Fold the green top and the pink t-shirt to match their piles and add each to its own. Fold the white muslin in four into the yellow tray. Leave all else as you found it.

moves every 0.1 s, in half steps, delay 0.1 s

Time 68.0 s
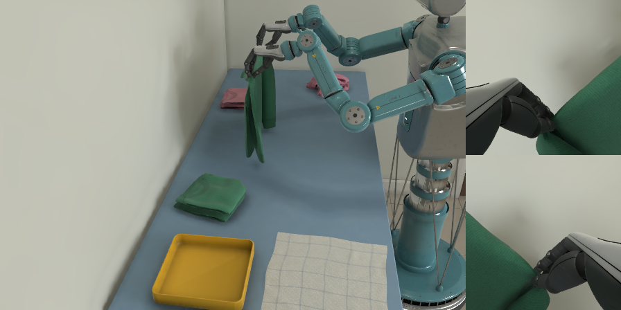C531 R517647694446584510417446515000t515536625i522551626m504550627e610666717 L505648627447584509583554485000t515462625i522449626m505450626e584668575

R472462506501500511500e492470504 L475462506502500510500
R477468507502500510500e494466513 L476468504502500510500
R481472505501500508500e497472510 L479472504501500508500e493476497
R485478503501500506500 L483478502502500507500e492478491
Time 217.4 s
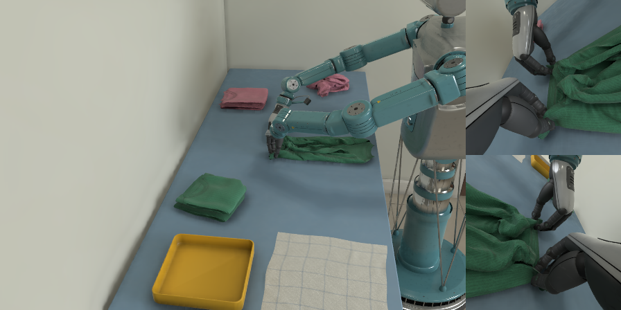C531 R534741671500600500433500426000t516537625i522554624m503551626e614672709 L528740641500600501537501407001t516462625i518445624m507447626e589673575

hold
hold
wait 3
R500496503 L503496497
R503486503 L503486497
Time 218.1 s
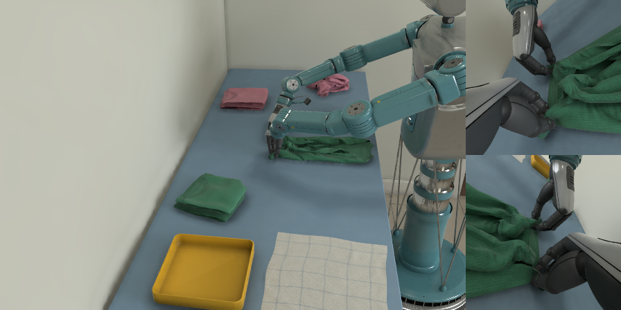C531 R534741671500600500433500426000t516537625i522554624m503551627e614672710 L528740640500600501537501407001t517462625i522445624m508447627e589673575

R503472503 L503474497
R504464501e500478528 L504464498
R506460499 L507460498
R508460499 L507458498e492474475
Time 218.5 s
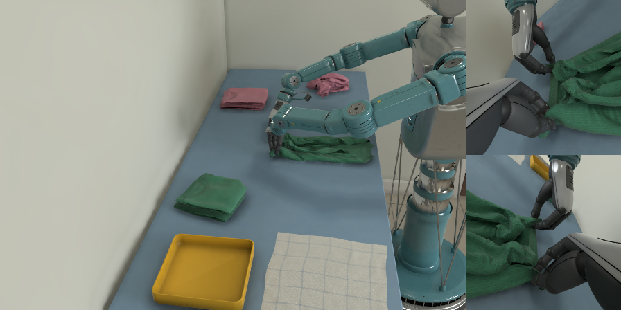C531 R535735671500600501433500426000t516537625i522553624m503551627e614668715 L529734640500600500537500407001t517462625i522445624m508446627e588670570

R511460499 L508460499
R511460499 L510460498
R513462500 L514464498
R514464498 L514464498
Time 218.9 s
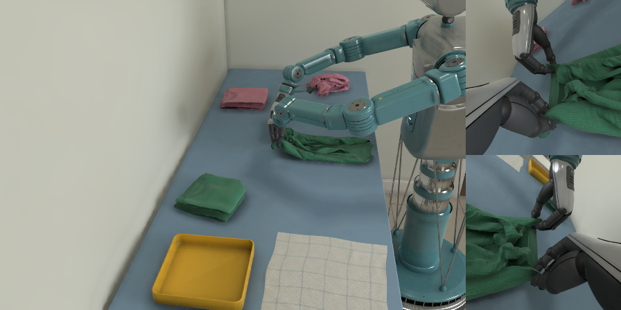C531 R537726671500600501433500426000t516537625i522553624m503551627e615665721 L531726640500600500537500407001t517461625i522445624m508446627e587666565

R513470500 L514470498
R511480499 L510478498
R506488499 L506488499
hold
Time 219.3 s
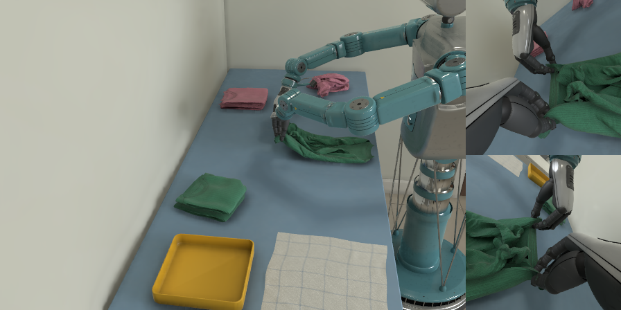C531 R539721671500600500433500426000t516537625i522553624m503551627e616663725 L534720639500600500537500407001t517461625i522445624m508446627e587664562

hold
hold
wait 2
R506490499500500503500 L506490499500500503500
R514478498501500506500 L513476497501500506500
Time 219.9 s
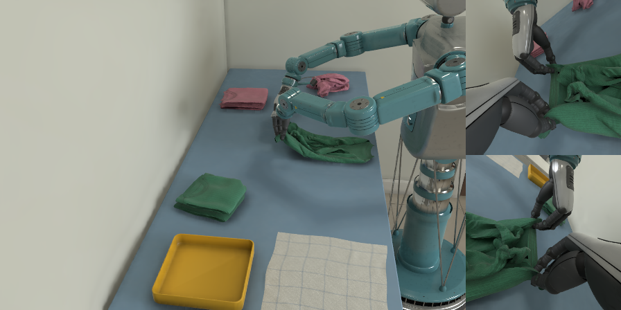C531 R539720671500600500433500426000t516537625i522553624m503551627e616662725 L534720639500600500537500407001t517461625i522445624m508446627e587663561

R522464498501500508500 L521464496502500510500
R529458495501500511500 L529458495503500513500
R535454495503500515500e520474545 L536454493502500514500
R541454494503500515500e523474544 L541454494503500515500
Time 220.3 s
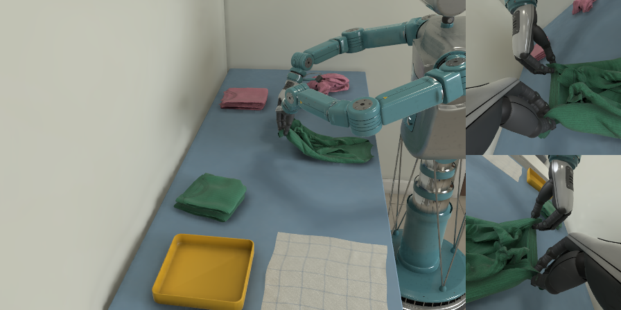C531 R544713670492600501433496426000t516537625i522554624m503551627e620658733 L538713639492600502537504407001t517461625i522445624m508446627e588660553

R546458494503500515500e526480541 L546458494503500515500
R550464492503500515500e529486541 L550464492503500515500
R553468491502500517500 L553468491502500517500
R555472493502500517500 L556472491503500518500
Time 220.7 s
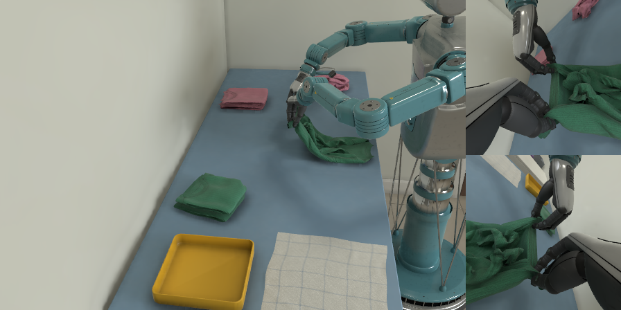C531 R553704669480598504434489426000t516537625i522554624m503551627e625655742 L548704637480598504537511408001t517461625i522445624m508446627e590658544

R555478493503500515500 L556478491503500515500e515496469
R552482493504500514500m503484491 L553484491503500513500
R543488494503500513500 L543488494501500511500
R534492496501500508500 L532492495501500508500
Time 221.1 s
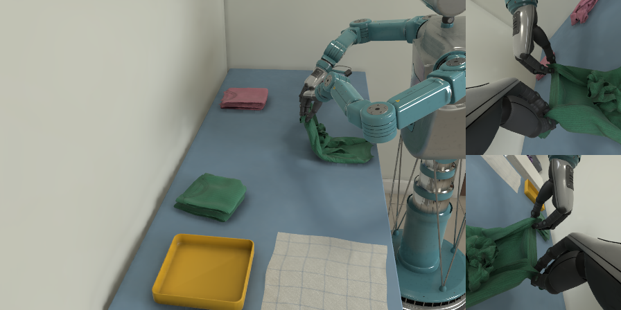C531 R565699667468595506436483425000t516537625i522554624m503551627e630656746 L560699635468595506535517408001t517461625i522445624m508446627e593658538

R520498498 L517496498
hold
hold
L500500500
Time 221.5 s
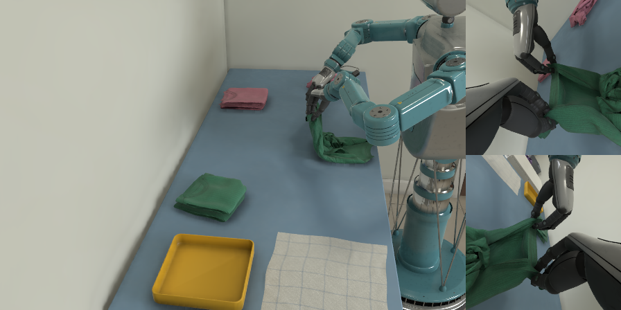C531 R568699667467594506436482426000t516537625i522554624m503551627e631657747 L562699635467594506535518408001t517461625i522445624m508446627e594659538

hold
hold
B494500500
B480500500
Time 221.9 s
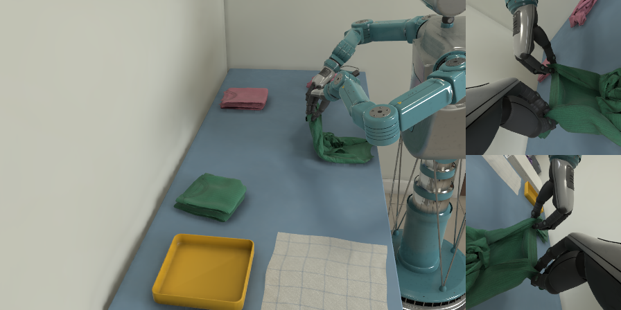C531 R568699667467594506436482425000t516537625i522554624m503551627e632657747 L562699635467594506535518408001t517461625i522445624m508446627e595659538

B465500500
R508494499 B454499501
B453499501
B460500500
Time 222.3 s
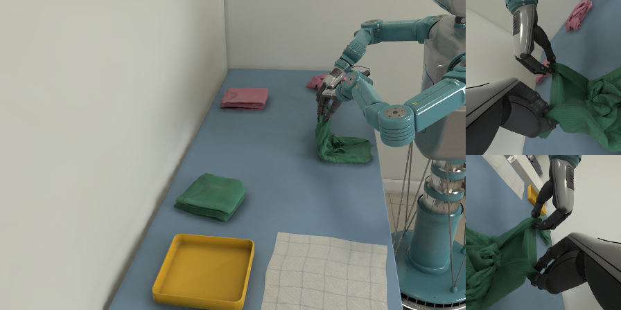C531 R586698663467594506436482425000t516537625i522554624m503551627e649657744 L580698632467594506535518408001t517461625i522445624m508446627e612659534

B474500500
hold
R494502501500500500500 L494502501500500500500
hold
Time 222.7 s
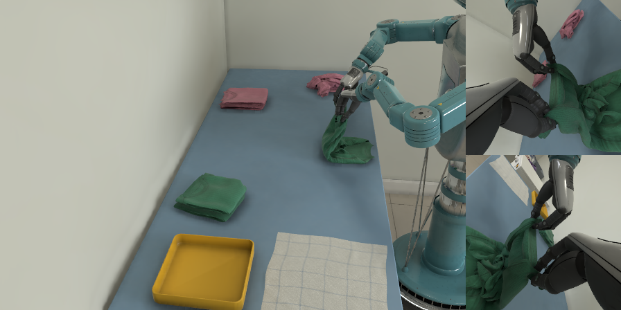C531 R592699662467594506436482425000t516537625i522554624m503551627e656657743 L587698630466594506535518408001t517461625i522445624m508446627e619659533

R500500500
L504498498
hold
hold
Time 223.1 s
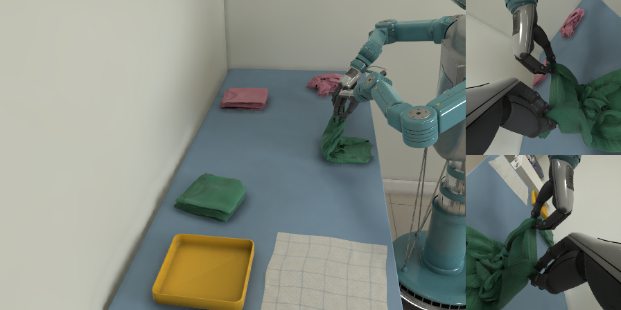C531 R592698662466594506436482425000t516537625i522554624m503551627e655657743 L586698630466594506535518408001t517461625i522445624m508446627e618659533

hold
hold
hold
hold
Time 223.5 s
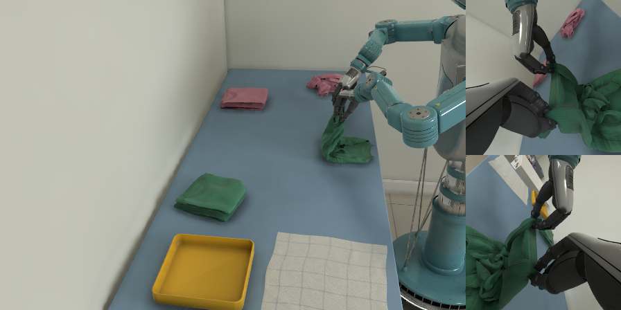C531 R592699662467594506436482425000t516537625i522554624m503551627e655657743 L586699630466594506535518408001t517461625i522445624m508446627e619659533

R508504499500500503500 L508504499500500503500
R520508498501500506500 L520508498501500506500
R530512498501500508500 L530512498501500508500
R535516498502500510500 L535516498502500510500
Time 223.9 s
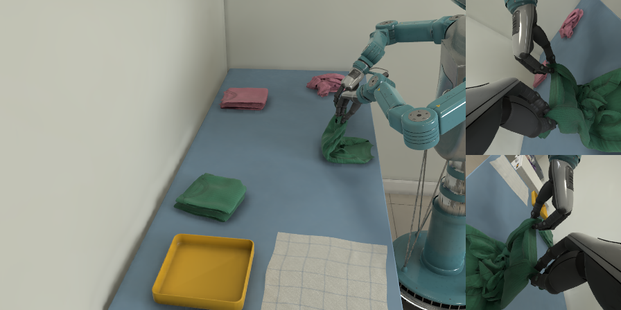C531 R595700662463593506437480425000t516537625i522554624m503551627e657659744 L590700630463593506534520408001t517461625i523445624m508446627e620661532

R541522497503500513500 L541522497503500513500
R545528495503500513500 L545528495502500514500
R547532496504500514500 L545530495502500514500
R545534495503500515500 L545532495503502515500
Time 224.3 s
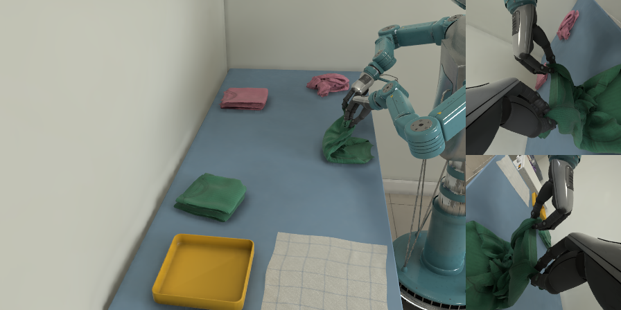C531 R604705661455589508439476425000t516537625i522554624m503551627e663666745 L598705629455589508532524408001t517461625i523445624m508446627e624668530

R542536495502500514500 L543536494503502513500
R539538496502500510500 L541540494502500510500
R537542496502500510500 L537542496501500508500
R535544495501500508500e528532497 L534542496501500508500e525534497
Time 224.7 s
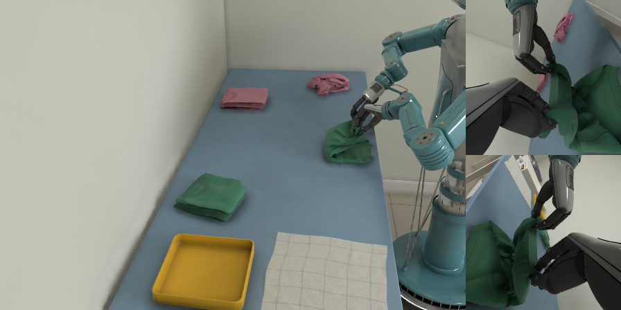C531 R612713660447584509441472424000t516537625i522554624m503551627e669675745 L606713628448585509529528409001t517461625i523445624m508446627e630677529

R534546496501500508500 L532544495502500510500e527532496
R529544495501500508500 L531546497502500510500
R527546496502500507500 L528548497501500508500
R525546497502500507500 L525546497501500506500
